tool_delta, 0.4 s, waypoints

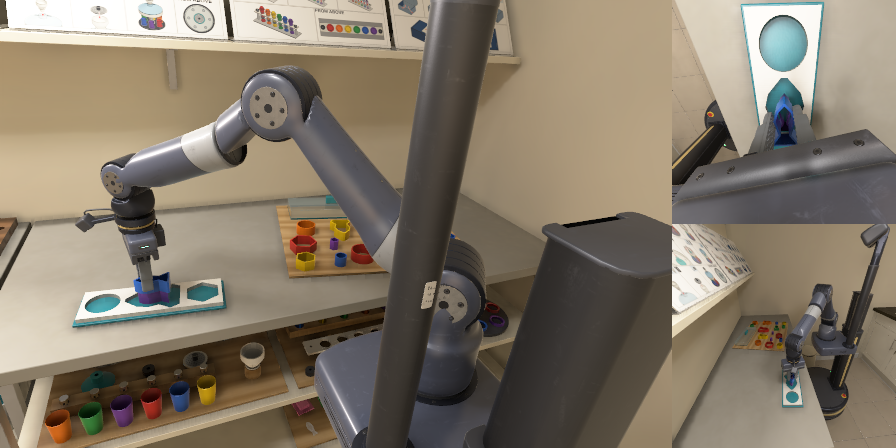R -353 495 708, 0 100 1, -54 -1 84, 27. Base. Camera 558, 3 44 90, 100 -7 0

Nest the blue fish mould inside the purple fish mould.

R500500509500500500491 B500500500
